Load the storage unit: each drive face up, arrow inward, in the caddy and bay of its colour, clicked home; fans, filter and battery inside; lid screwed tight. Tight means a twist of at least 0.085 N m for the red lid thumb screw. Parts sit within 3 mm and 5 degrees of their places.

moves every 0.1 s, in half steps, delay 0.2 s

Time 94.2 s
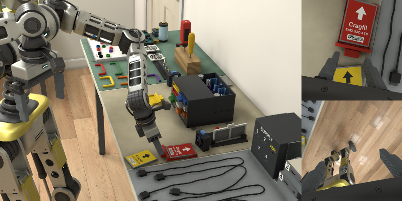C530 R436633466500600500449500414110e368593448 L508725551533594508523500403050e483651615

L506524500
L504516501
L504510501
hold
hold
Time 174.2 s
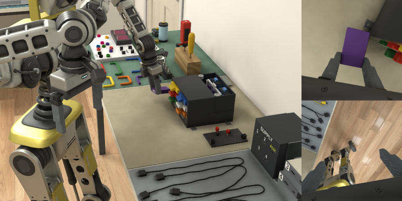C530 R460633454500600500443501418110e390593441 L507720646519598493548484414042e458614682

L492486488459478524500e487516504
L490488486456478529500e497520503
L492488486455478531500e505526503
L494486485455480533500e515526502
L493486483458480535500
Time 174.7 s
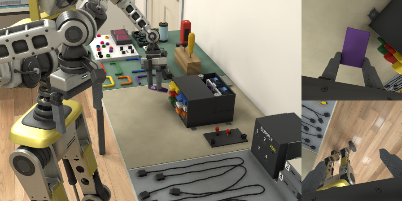C530 R460633454500600500443501418110e390593441 L505716643503591458569468435042e454615682

L492486486459482538500
L492488486459484540500
L492488488461484540500
L490492488462486542500
L490498488464490541500
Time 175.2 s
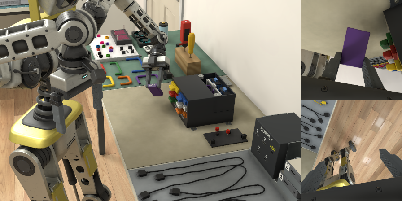C530 R460633454500600500443501418110e390593441 L503712639486565425589475462042e462623682

L494506487467492538500
L495518491476496527500
L496524495488498516500
hold
hold
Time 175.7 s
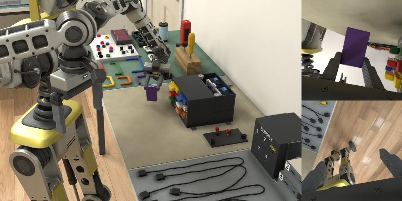C530 R460633454500600500443501418110e390593441 L501713636477532408597498475042e476634677

L500500500
hold
L500504500
L498514501498502501500
L498520501
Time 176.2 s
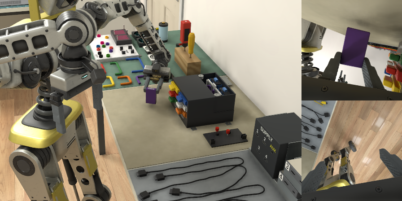C530 R460633454500600500443501418110e390593441 L501715636476530408597500475042e478636676

L500518500
L500514500
hold
hold
hold
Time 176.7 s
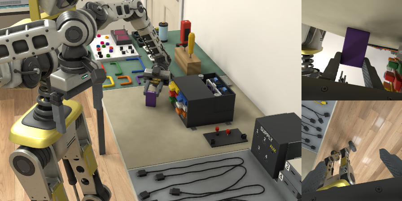C530 R460633454500600500443501418110e390593441 L501719636476529408597500474042e481640674

L500504500500500500512
hold
hold
hold
L500490500
L500470500504500499500
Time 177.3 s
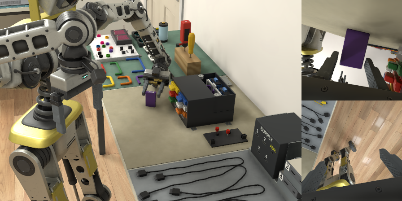C530 R460633454500600500443501418110e390593441 L501719636476529407597500475054e481641674

L500458500512500497500
L498460501529500492500
L501468502542500488500
L501478502549500489500
L501486502551500488500
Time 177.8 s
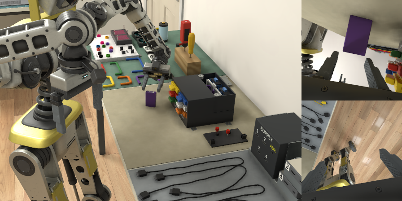C530 R460633454500600500443500418110e390593441 L501712636476540411597500474054e473631679

L501488502550500486500
L501490502550500486500
L501492502551500488500
L501496502551500488503e479474500
L499498502551500488500
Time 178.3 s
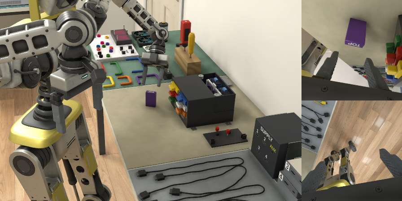C530 R460633454500600500443500418110e390593441 L501708637484578440597500474054e456618682

L501500504550500486500
L499506504551500488500
L501514504544500488500
L503524503533498491500
L502524501521498494500
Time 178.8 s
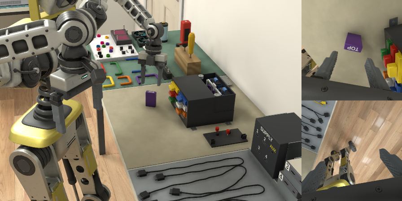C530 R460633454500600500443500418110e390593440 L501707637495598482597501474057e455612682

L501514502
hold
hold
L500500500
L502506499
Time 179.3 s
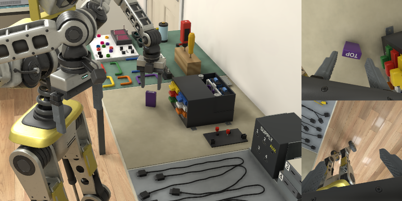C530 R460633454500600500443501418110e390593440 L501711637500600499597500475057e461616681

L499518498
L499528498502500499500
L500528500
L500524500
L500518500
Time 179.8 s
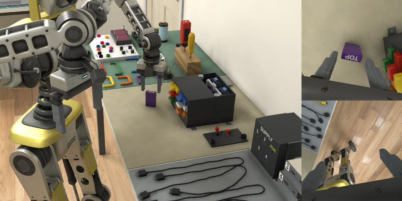C530 R460633454500600500443501418110e390593440 L501716637500600500597500475057e464618681

L500510500
hold
hold
L500500500500500500492
hold
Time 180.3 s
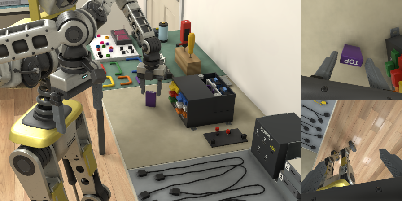C530 R460633454500600500443501418110e390593440 L501719637500600500597500475057e465620681

L500500500500500500492
hold
L500500500500500500492
hold
hold
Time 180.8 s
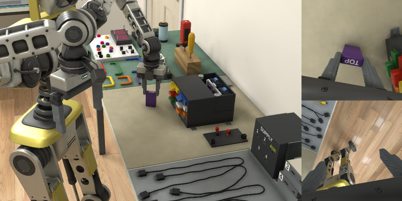C530 R460633454500600500443501418110e390593440 L501719637500600500597500475043e465620681

hold
L500480500
L501456498500498500500
L507432488499490498500
L514418477500476500500
L526416460500458500500
L534424445500442500500
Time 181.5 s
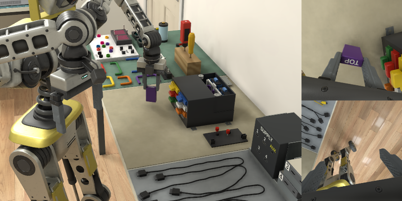C530 R460633454500600500443500418110e390593440 L502710636500600500598500478042e461616681

L539428439500434500500
L542430441500432500500
L551436451500428500500
L563448466500424500500
L577466485500422500500
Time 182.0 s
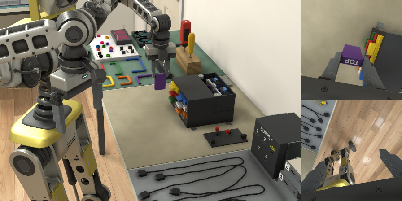C530 R460633454500600500443500418110e390593440 L511689622500600500595500530042e469623680

L586482503500422500500
L590494518499422498500
L594498526499422498500e537516477
L595500528502424499500e542516472
L596500525502424499500e547512466
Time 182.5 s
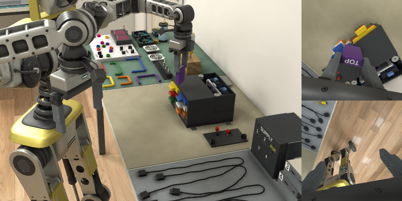C530 R460633454500600500443500418110e390593440 L532681620499600500551500586042e484632673

L592506526501424498500e544514465
L586512524501430498500
L557526517501454498500
L527534509501478498500
L507526504
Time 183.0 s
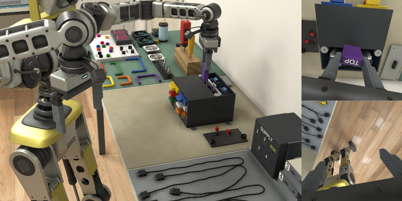C530 R460633454500600500443501418110e390593441 L557682627499600500483500599042e496636664

hold
hold
hold
L500512500498500501500
L502524501
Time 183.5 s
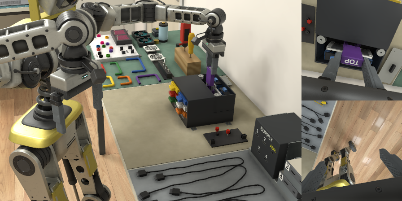C530 R460633454500600500443501418110e390593441 L560687628500600500474500596042e497638663

L502524501498500501500
L500518500
L498512499
L500510500
hold
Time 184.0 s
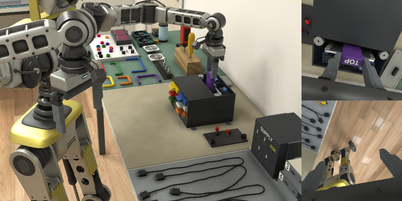C530 R460633454500600500443500418110e390593441 L560692628500600499473501596042e497639663

L500502500
L500500500
hold
L500502500
L500516500
L500534500
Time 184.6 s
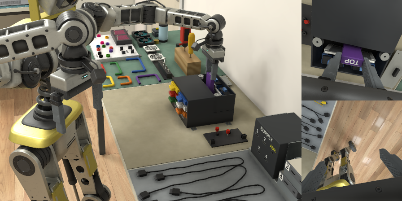C530 R460633454500600500443501418110e390593441 L560693628500600499473501596042e497640663

L500546500
L500548500
L500538500
L500524500
L500510500
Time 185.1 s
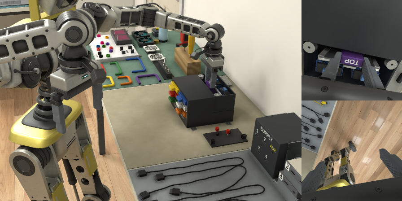C530 R460633454500600500443501418110e390593441 L560703628500600499474501596042e497642662

hold
hold
hold
L500502500500500500510
hold
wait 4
